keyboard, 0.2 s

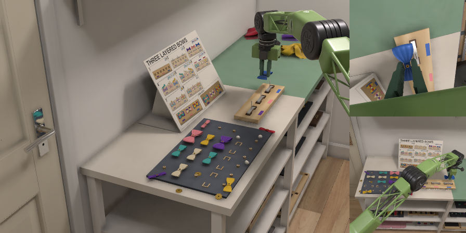R 359 830 2003, 0 100 0, 89 0 -46, 18. Base. Camera 910, -1 45 89, 100 3 0

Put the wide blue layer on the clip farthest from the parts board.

> d12 f3 s7 x18
